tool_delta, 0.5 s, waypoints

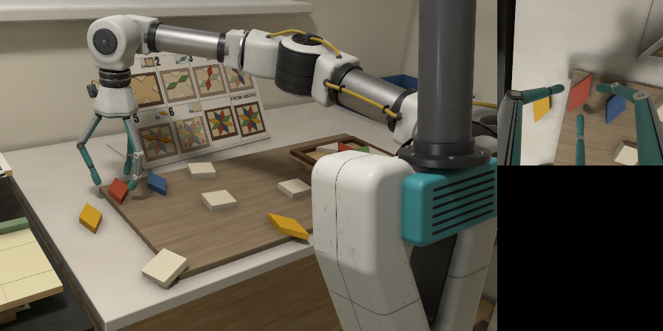R -239 485 959, 0 100 0, 95 0 32, 70, tips 0 -41 200, 36 21 200, -36 21 200. Base. Camera 1316, 3 41 91, 100 -7 0

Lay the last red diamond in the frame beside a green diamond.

R500500519500500500481t500510500i492495500m509495500 B500500500
